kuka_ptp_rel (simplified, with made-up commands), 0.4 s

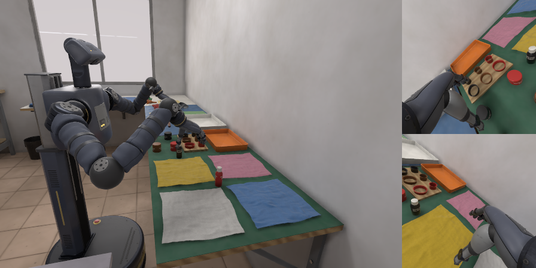R joints 62 45 -43 112 69 -79 30, 537 -137 174, -3 20 -98, 88 47 7, 96, tips 15 -12 123, 21 106 124, 4 106 125, -13 107 122, -28 104 102. L joints 24 64 8 136 68 -104 39, 409 332 190, 0 0 -100, -100 0 0, 96, tips 15 12 123, 21 -106 124, 4 -106 125, -13 -107 122, -28 -104 102. Torso joints 604. Base. Camera 518 -1020 522, 8 94 -33, 100 -7 3

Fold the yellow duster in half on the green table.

R: PTP_REL {A1 0.77, A2 1.11, A3 -0.57, A4 0.74, A5 -0.59, A6 -4.35, A7 -2.94}
L: PTP_REL {A1 -0.36, A2 -0.08, A3 0.15, A4 0.06, A5 -0.17, A6 0.11, A7 -0.06}
SET_torso({t1 1.1})
